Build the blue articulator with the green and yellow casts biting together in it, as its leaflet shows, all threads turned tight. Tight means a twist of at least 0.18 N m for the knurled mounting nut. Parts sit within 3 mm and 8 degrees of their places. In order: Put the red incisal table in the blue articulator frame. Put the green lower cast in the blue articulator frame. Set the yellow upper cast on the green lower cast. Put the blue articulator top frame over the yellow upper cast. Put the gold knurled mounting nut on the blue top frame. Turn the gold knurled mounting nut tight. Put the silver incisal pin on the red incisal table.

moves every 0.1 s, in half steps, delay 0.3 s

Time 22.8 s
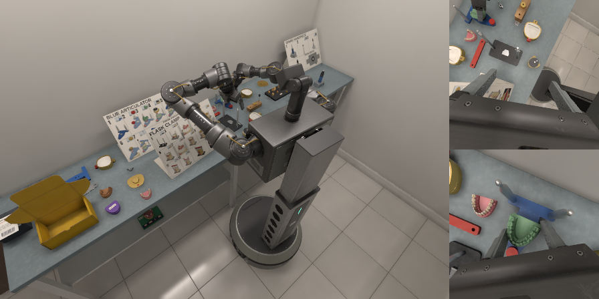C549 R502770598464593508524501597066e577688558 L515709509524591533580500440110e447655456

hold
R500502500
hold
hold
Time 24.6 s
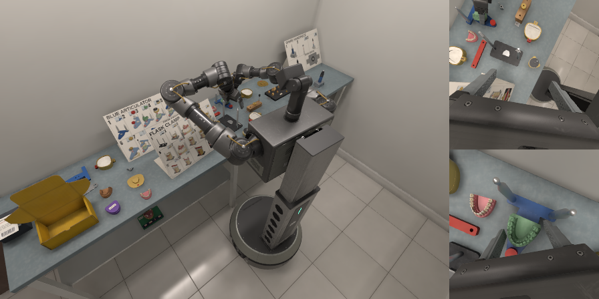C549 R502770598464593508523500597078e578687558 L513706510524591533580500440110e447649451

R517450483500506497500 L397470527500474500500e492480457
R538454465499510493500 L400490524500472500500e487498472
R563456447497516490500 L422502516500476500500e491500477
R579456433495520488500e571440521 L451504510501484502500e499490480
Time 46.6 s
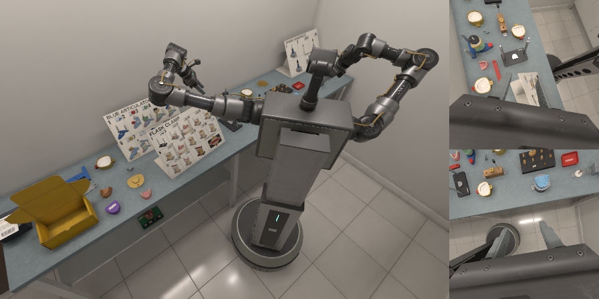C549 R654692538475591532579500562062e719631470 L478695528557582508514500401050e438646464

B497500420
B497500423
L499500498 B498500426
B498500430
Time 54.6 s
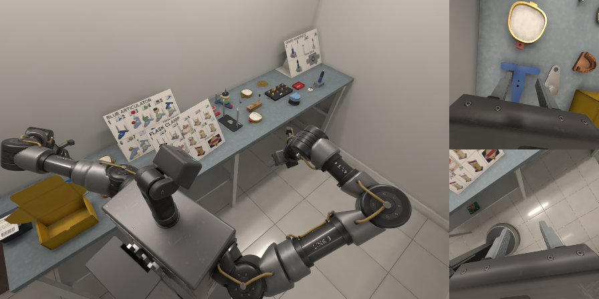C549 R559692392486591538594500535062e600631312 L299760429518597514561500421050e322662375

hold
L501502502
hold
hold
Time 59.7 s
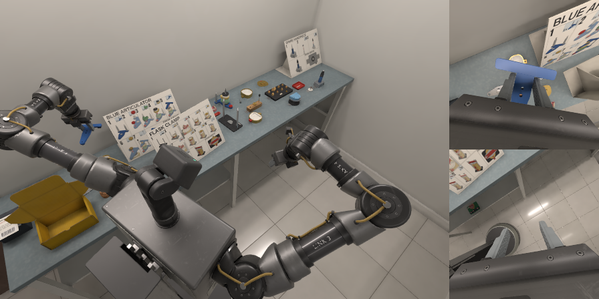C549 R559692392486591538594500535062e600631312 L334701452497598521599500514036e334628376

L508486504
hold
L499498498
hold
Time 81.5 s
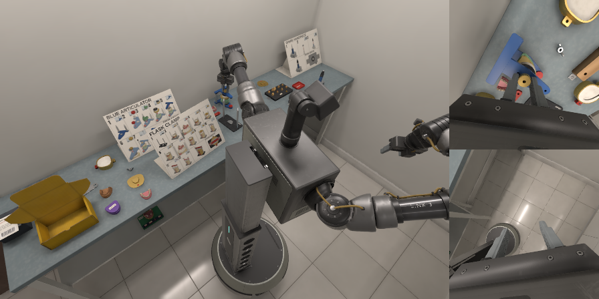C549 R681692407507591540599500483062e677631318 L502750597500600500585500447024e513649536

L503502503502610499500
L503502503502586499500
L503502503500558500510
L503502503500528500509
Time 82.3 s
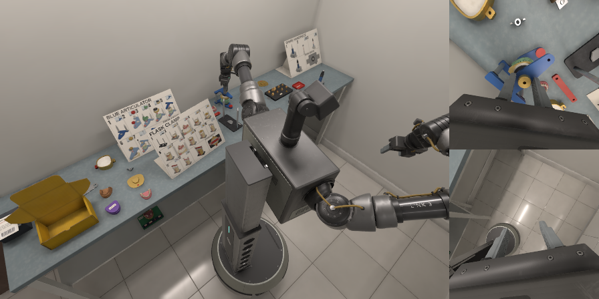C549 R681692407507591540599500483062e676631318 L502750597500600500476500403034e520649537

hold
hold
hold
hold
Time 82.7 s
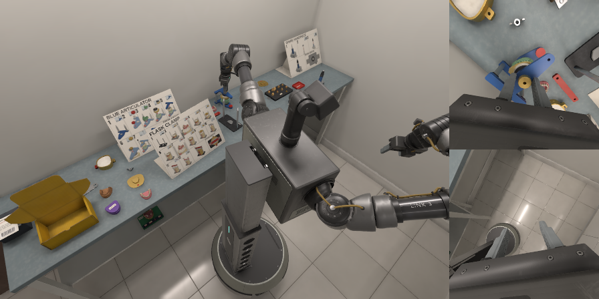C549 R681692407507591540599500483062e676631318 L502750597500600500476500403033e520649537

L500500500500454500500
L500500500500408500500
L500500500500380500500
L499500498500378500500
L499500498500378500500
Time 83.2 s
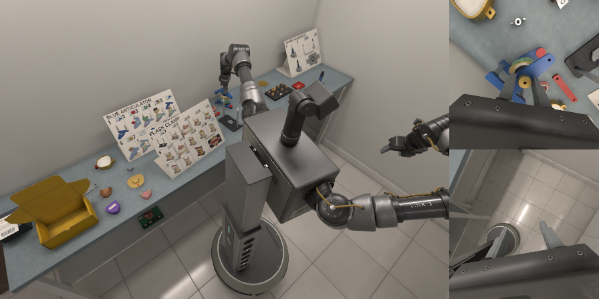C549 R681692407507591540599500483062e677631318 L502750597500600500495500400033e518649537

L499500498500380500500
L500498500500380500500
L500498500500378500500
L499500498498378501500
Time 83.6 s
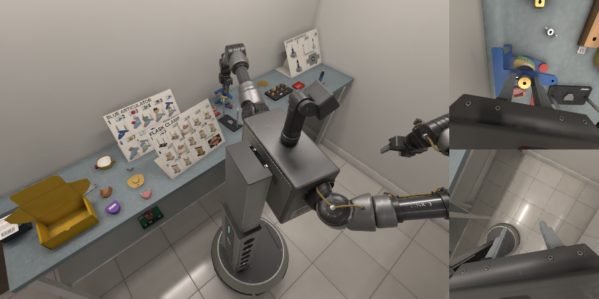C549 R681692407507591540599500483062e677631318 L502750597500600500570500429033e513649536

L500500500498378501500
L500500500501378502500
L500500500501380502500
L500500497500378500500
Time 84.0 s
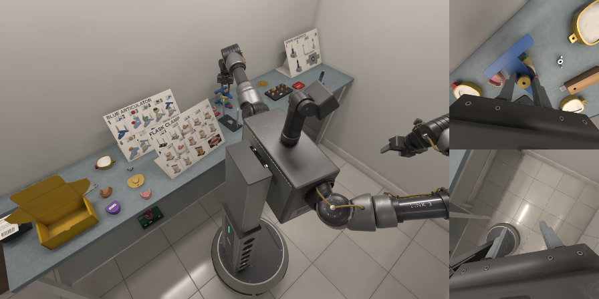C549 R681692407507591540599500483062e677631318 L502750597500600500600500504033e509652536

L500500497500376500500
L500500500500376500500
L500500500500378500500
L499500498499378498500
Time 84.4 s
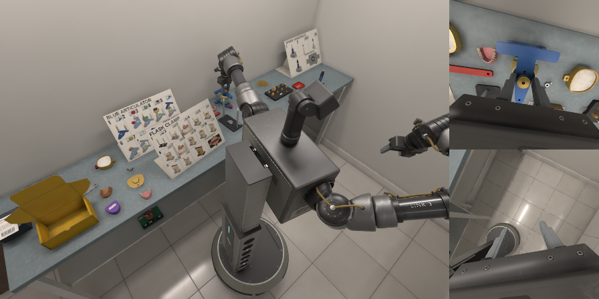C549 R681692407507591540599500483062e677631318 L502750597500600500565500576033e506657535

L499500498500378500500
L499500498498378501500
L500500497498380501500
L499498498500380500500
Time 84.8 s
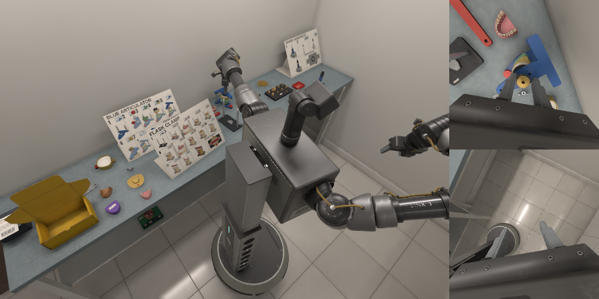C549 R681692407507591540599500483062e677631318 L502750597500600500486500599033e505663536

L502500499502378499500
L500500500500378500500e501504502
L499500498500378500500e500492497
L499498498500380500500e497492497
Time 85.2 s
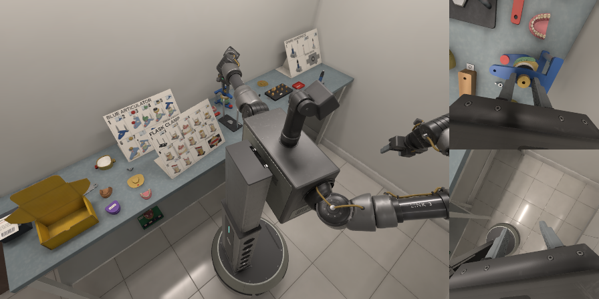C549 R681692407507591540599500483062e677631318 L502750597500600500418500557033e505667537

L502498499502382499500
L500500500500410500500
L500502500500442500500
L500500500500472500500
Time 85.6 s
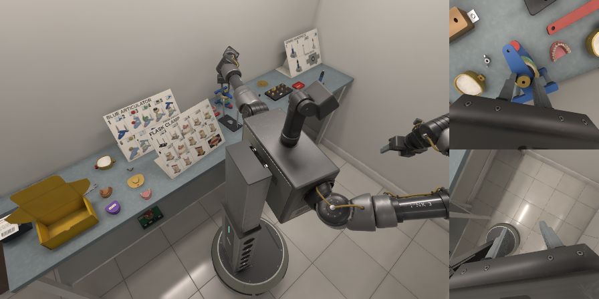C549 R681692407507591540599500483062e677631318 L502750597500600500403500477033e505667537

hold
hold
L499500498500500500467
L500500500
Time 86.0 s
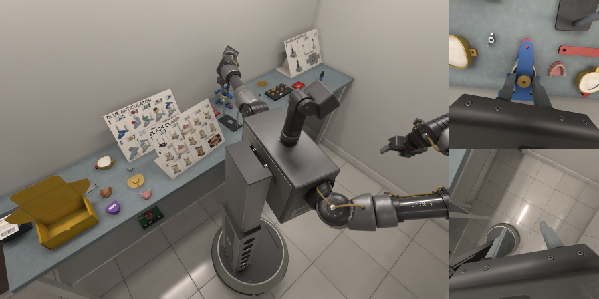C549 R681692407507591540599500483062e677631318 L502750597500600500417501444033e505668537

hold
hold
L500498500500508500500
L500498500500546500500
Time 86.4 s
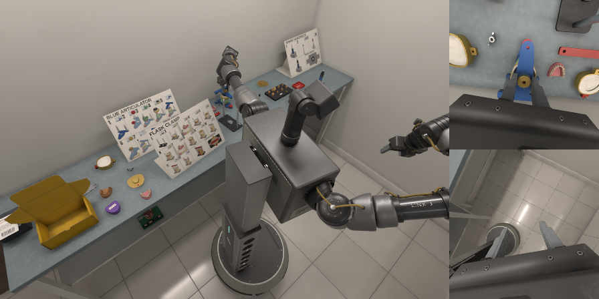C549 R681692407507591540599500483062e677631318 L502750597500600500417501444025e505668537

L500498500500590500500
L500498500500616500500e497476497
L500498500500622500500
L500498500500620500500
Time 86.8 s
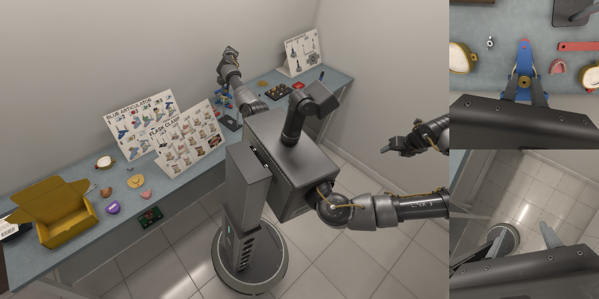C549 R681692407507591540599500483062e677631318 L502750597501600500405500470025e505667537

L500500500500620500500
L500500500500624500500
L500500500500624500500
L500500500500622500500
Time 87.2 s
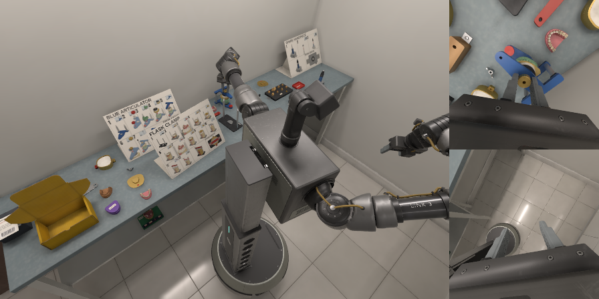C549 R681692407507591540599500483062e677631318 L502750597500600499413501550025e505662536

L498498501500620500500
L498498501500622500500
L498500501501622502500e520466499
L501500502503622500500
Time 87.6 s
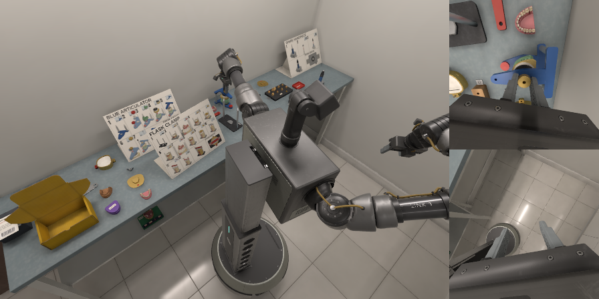C549 R681692407507591540599500483062e677631318 L502750597500600499479501598025e507656536

L500500503502620499500
L500500503500622500500
L500498503500622500500
L500500503501622502500
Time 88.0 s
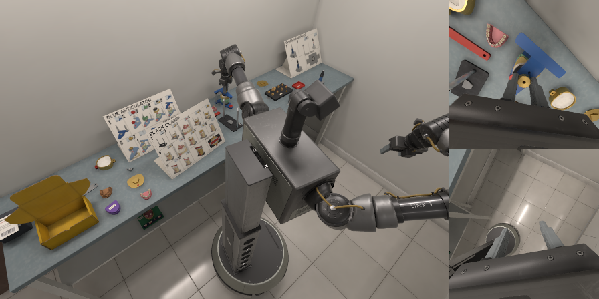C549 R681692407507591540599500483062e677631318 L502750597500600500558500581025e511651536

L500500503502622499500
L500500503502620499500
L501500504500620500500
L501500504500620500500
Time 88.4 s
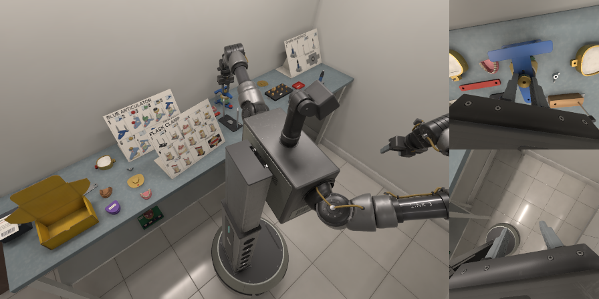C549 R681692407507591540599500483062e677631318 L502750597500600500599500511025e515649536

L500500503502622499500
L500500503502624499500
L500500503502622499500
L500498503500622500500
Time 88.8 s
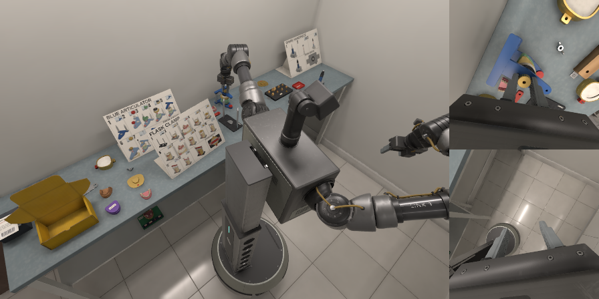C549 R681692407507591540599500483062e677631318 L502751597500600500575500434025e519649537

L501498502500616500500
L501500502500590500500
L501500502502558499510
L501500502502528499508
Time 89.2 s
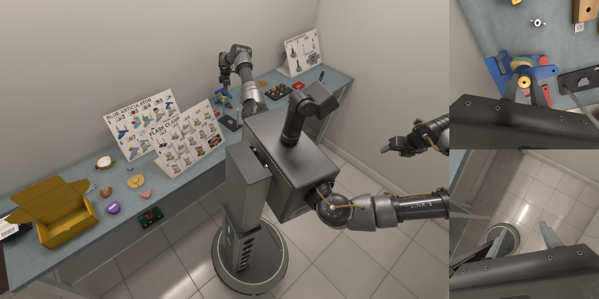C549 R681692407507591540599500483062e677631318 L502751597500600500502500400025e523652539

hold
hold
hold
hold
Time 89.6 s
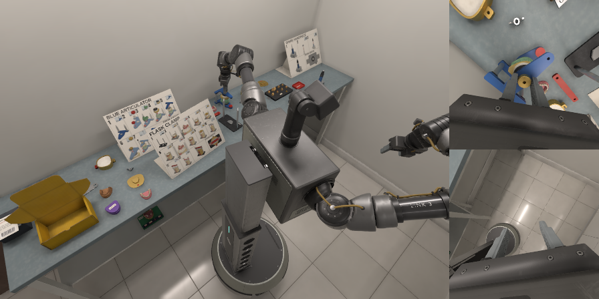C549 R681692407507591540599500483062e677631318 L502751597501600500475500403034e524653539

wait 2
L499498498500454500500
L500498500500408500500
L500498500500380500500
L499500498500378500500
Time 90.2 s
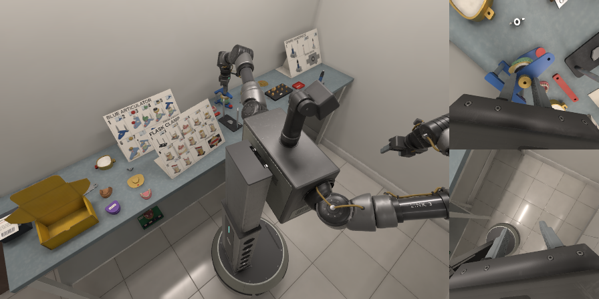C549 R681692407507591540599500483062e677631318 L502751597501600500478500403033e523652539

L499500498500378500500
L500500500500380500500
L500500500498380501500
L502500499498380501500
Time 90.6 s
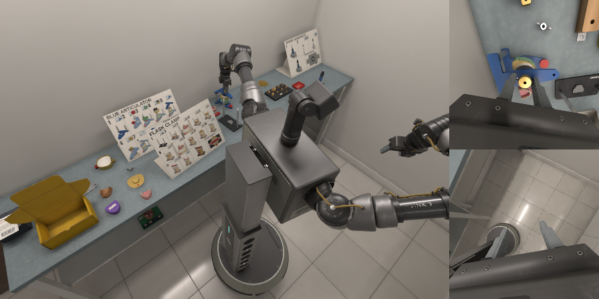C549 R681692407507591540599500483062e677631318 L502750597500600501554500416033e519649537

L500500500500378500500
L500498500501380502500
L500498500500378500500e485504497
L500498500500378500500
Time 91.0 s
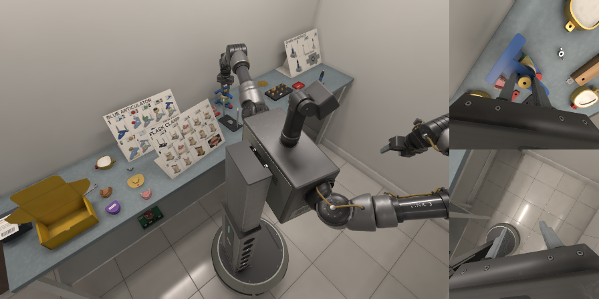C549 R681692407507591540599500483062e677631318 L502751597500600500599500483033e515649536

L499500498498378501500
L500500500498376501500
L500500500500378500500
L499502498500378500500
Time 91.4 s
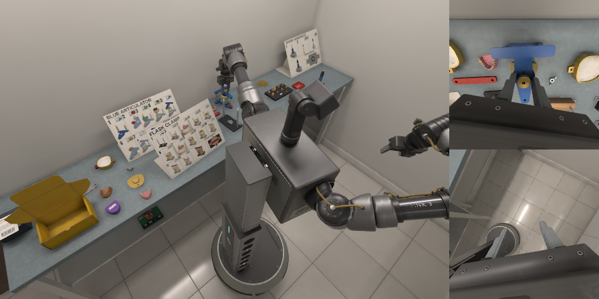C549 R681692407507591540599500483062e677631318 L502750597500600500579500561033e511650536

L499500498500378500500
L499500498498378501500
L502498499500378500500
L502500499500380500500
